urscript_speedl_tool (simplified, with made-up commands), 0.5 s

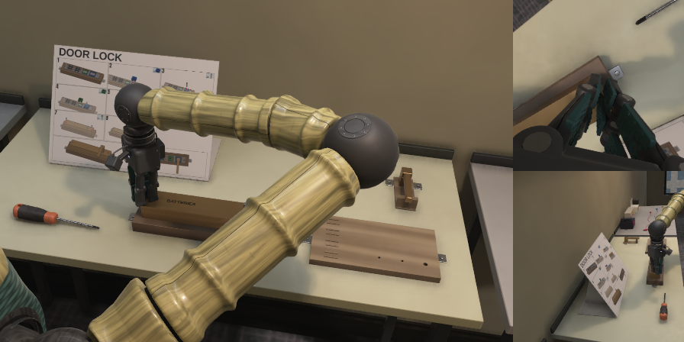R -211 826 955, -1 100 -1, -54 0 84, 7. Base. Camera 910, 3 62 79, 100 -5 0

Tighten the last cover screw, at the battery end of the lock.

speedl(in_tool([-0.010, 0.019, 0.000, -0.03, 0.01, 2.00]), a=5)
rq_move(255)
set_base([0.000, 0.000, 0.000])
